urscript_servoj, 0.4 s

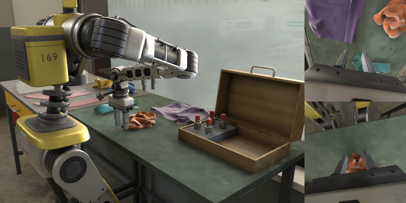R joints 71 2 -108 108 -114 79 109, 244 57 785, 0 0 -100, -5 100 0, 46. L joints 88 39 -100 89 89 -79 -44, 489 191 878, 0 0 -100, -100 7 0, 40. Torso joints 402. Base. Camera -343 -896 1207, 59 76 -28, 78 -62 -1
servoj([1.2463, 0.0285, -1.8820, 1.8839, -1.9838, 1.3835, 1.8990]) # right
rq_move(148) # right
servoj([1.5347, 0.6836, -1.7445, 1.5530, 1.5466, -1.3727, -0.7659]) # left
rq_move(162) # left
set_torso([0.402])
set_base([0.000, 0.000, 0.0000])

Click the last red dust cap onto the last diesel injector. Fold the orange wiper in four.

servoj([1.2284, 0.0273, -1.8990, 1.8575, -2.0031, 1.3639, 1.8856]) # right
set_base([0.000, 0.000, 0.0001])
